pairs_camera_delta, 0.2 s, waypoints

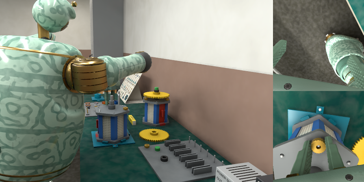R -150 63 1211, -1 98 19, 81 -10 57, 25. L -517 -102 1282, -2 98 20, 83 13 -54, 110. Base. Camera 487, 1 -98 -20

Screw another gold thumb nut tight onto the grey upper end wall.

R: position x=+0 y=-1 z=+0 rotation rx=-0.3 ry=+28.9 rz=+5.6 grip=-25 | L: position x=+0 y=+0 z=+0 | base forward=+0 left=+0 turn_left=+0.0
